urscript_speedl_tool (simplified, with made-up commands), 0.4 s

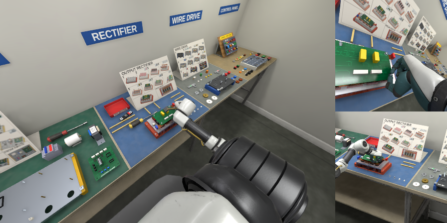R 67 619 538, 0 100 9, -12 -9 99, 1, tips 19 34 106, 18 57 108, 6 43 66, -10 41 59, -21 40 54. Base. Head -39 48. Camera 698, 0 74 67, 100 0 0

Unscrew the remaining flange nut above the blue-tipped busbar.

speedl(in_tool([0.007, 0.006, -0.001, 0.00, 0.13, -1.47]), a=5)
rq_move(255)
set_thumb([0.000, 0.000, 0.000])
set_index([0.000, 0.000, 0.000])
set_middle([0.000, 0.000, -0.005])
set_ring([0.000, 0.002, -0.003])
set_little([-0.001, 0.003, -0.005])
set_base([0.000, 0.000, 0.000])
set_head([0.00, 0.00])
